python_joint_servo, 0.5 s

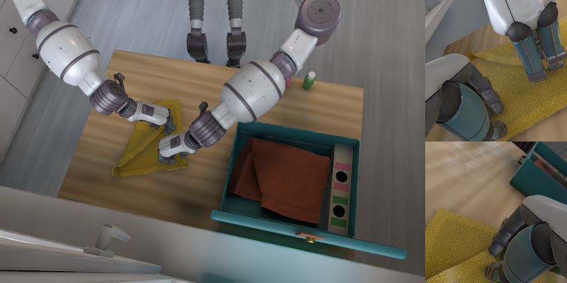R joints 117 51 -111 94 121 -42 -60, 718 -195 789, 1 0 -100, 12 99 0, 14, tips 22 41 153, 30 75 154, 6 75 155. L joints 107 15 -94 66 105 -47 -41, 829 -131 785, 1 0 -100, -14 99 0, 14, tips 21 -41 154, 30 -75 155, 6 -75 155. Torso joints 409. Camera 1217 38 1873, -37 -4 -93, 0 100 -4
right.servo_j([2.047, 0.894, -1.942, 1.634, 2.114, -0.740, -1.052])
right.gripper.move(0.014)
right.move_thumb(0.022, 0.041, 0.153)
right.move_index(0.030, 0.075, 0.154)
right.move_middle(0.006, 0.075, 0.155)
left.servo_j([1.860, 0.269, -1.641, 1.152, 1.832, -0.822, -0.724])
left.gripper.move(0.014)
left.move_thumb(0.021, -0.041, 0.154)
left.move_index(0.030, -0.075, 0.155)
left.move_middle(0.006, -0.075, 0.155)
torso.move(0.409)

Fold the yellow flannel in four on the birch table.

right.servo_j([2.047, 0.894, -1.941, 1.633, 2.115, -0.741, -1.053])
right.move_middle(0.006, 0.075, 0.154)
left.servo_j([1.853, 0.267, -1.640, 1.145, 1.830, -0.820, -0.729])
left.gripper.move(0.013)
left.move_thumb(0.021, -0.042, 0.153)
left.move_index(0.030, -0.075, 0.154)
left.move_middle(0.006, -0.074, 0.155)
